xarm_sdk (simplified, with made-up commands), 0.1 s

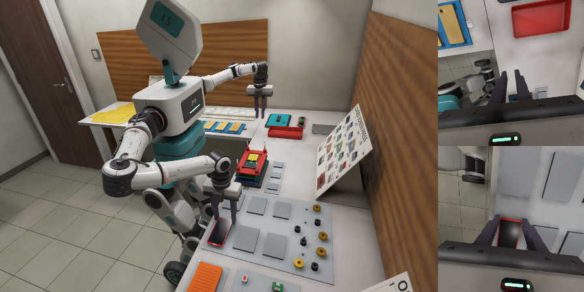R 370 -300 824, 0 0 -100, 100 0 0, 58. L 375 310 979, 0 0 -100, 100 0 0, 20. Base. Camera 632 -896 1516, -34 80 -50, 93 35 -9
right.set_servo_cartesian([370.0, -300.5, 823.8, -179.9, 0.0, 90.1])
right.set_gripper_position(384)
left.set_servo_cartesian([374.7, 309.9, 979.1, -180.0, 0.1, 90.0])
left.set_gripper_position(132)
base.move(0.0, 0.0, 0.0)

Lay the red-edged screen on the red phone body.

right.set_servo_cartesian([370.4, -296.4, 846.8, -180.0, 0.0, 90.0])
right.set_gripper_position(292)
left.set_servo_cartesian([374.6, 309.9, 979.1, -180.0, 0.1, 90.0])
base.move(0.1, 0.1, 0.0)
